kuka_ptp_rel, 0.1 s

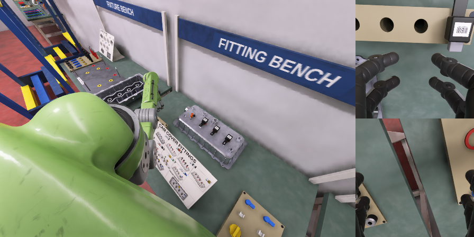R joints 78 -52 92 70 124 143 -19, 147 -493 168, 0 0 -100, 42 91 0, 126, tips 18 -74 147, 18 74 147, -18 74 147, -18 -74 147. L joints 42 22 50 24 40 -119 -99, 483 557 121, 0 -1 -100, 12 99 -1, 41, tips 18 29 147, 18 -28 147, -18 -28 147, -18 28 147. Torso joints 841. Base. Head 38 53. Camera 91 47 806, 47 37 -80, 61 -79 0

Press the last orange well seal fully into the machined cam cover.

L: PTP_REL {A1 1.93, A2 3.12, A3 -3.46, A4 -0.84, A5 -1.05, A6 1.80, A7 -2.68}
L: GRIP(41.5)
